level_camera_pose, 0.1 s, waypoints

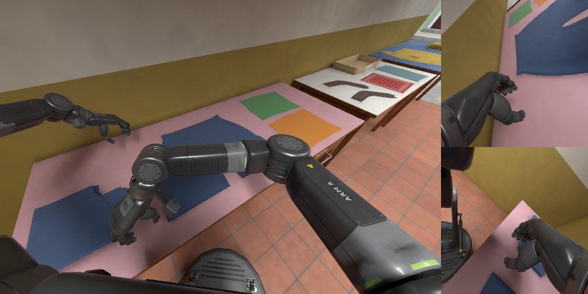R -213 455 114, 0 100 0, -75 1 -67, 52, tips 15 14 124, 21 80 126, 4 81 125, -12 81 122, -28 83 110. L -452 453 485, 0 100 0, -63 0 -78, 52, tips 15 -13 124, 21 -80 126, 4 -81 125, -12 -81 122, -28 -83 109. Base. Head 6 46. Camera 1418, 0 73 68, 100 0 0
R447614278500600500425501433052t500500500i500500500m500500500r500500500l500500500 L387613371500600500437500422052t500500500i500500500m500500500r500500500l500500500 B500500500 E500500

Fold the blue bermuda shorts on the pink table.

R447614278501600501425501434051m500501500 L387613371500600500438500422052m500499500l500499500 B526513419 E501500
